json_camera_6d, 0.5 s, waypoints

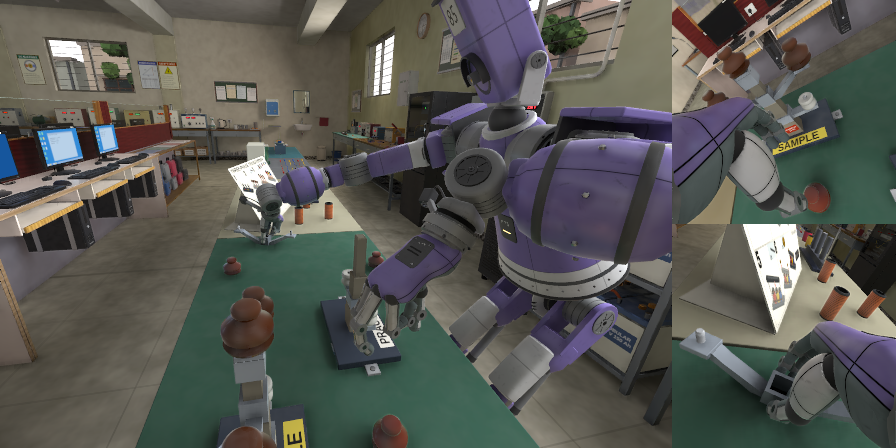R -257 52 1121, -28 89 37, 19 -33 93, 27, tips 15 25 125, 24 67 125, 6 66 126, -10 40 66. L 74 144 412, -2 94 34, 89 -14 43, 66, tips 15 -6 124, 24 -87 125, 6 -88 125, -10 -40 66. Base. Camera 456, 2 -94 -34
{"right": {"position": [-0.257, 0.052, 1.121], "rotation": [-0.943, -0.324, 0.075, 0.188, -0.330, 0.925], "gripper": 0.027, "thumb": [0.015, 0.025, 0.125], "index": [0.024, 0.067, 0.125], "middle": [0.006, 0.066, 0.126], "ring": [-0.010, 0.040, 0.066]}, "left": {"position": [0.074, 0.144, 0.412], "rotation": [-0.455, -0.312, 0.834, 0.890, -0.139, 0.434], "gripper": 0.066, "thumb": [0.015, -0.006, 0.124], "index": [0.024, -0.087, 0.125], "middle": [0.006, -0.088, 0.125], "ring": [-0.010, -0.040, 0.066]}, "base": [0.000, 0.000, 0.000]}

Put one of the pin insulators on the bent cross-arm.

{"right": {"position": [-0.257, 0.052, 1.121], "rotation": [-0.944, -0.323, 0.072, 0.183, -0.331, 0.926], "gripper": 0.009, "thumb": [0.016, 0.043, 0.120], "index": [0.023, 0.059, 0.123], "middle": [0.006, 0.057, 0.122], "ring": [-0.010, 0.040, 0.063]}, "left": {"position": [0.079, 0.240, 0.421], "rotation": [-0.457, -0.312, 0.833, 0.889, -0.137, 0.436], "gripper": 0.066, "thumb": [0.015, -0.007, 0.124], "index": [0.024, -0.087, 0.125], "middle": [0.006, -0.087, 0.125], "ring": [-0.010, -0.040, 0.067]}, "base": [0.000, 0.000, 0.000]}
